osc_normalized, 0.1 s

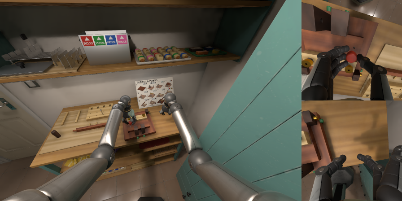R 700 -133 173, 30 -4 -95, 14 -99 8, 27, tips 0 -23 145, 23 101 130, 0 22 147, -23 101 131. L 653 172 122, -1 0 -100, -39 92 0, 24, tips 0 21 145, 23 -15 146, 0 -21 148, -23 -15 146. Base. Head 0 41. Camera 141 0 810, 75 0 -66, 0 -100 0

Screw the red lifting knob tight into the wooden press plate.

[0.000, 0.000, 0.000, 0.000, 0.000, 0.000, 0.57, 0.000, 0.000, 0.000, 0.000, 0.000, 0.000, 0.000, 0.000, 0.000, 0.000, 0.000, 0.000, -0.018, 0.006, -0.026, -0.007, 0.001, 0.000, 0.87, 0.000, 0.000, 0.000, 0.000, 0.000, 0.000, 0.000, 0.000, 0.000, 0.000, 0.000, 0.000, 0.000, 0.000, 0.000, 0.000, 0.000]
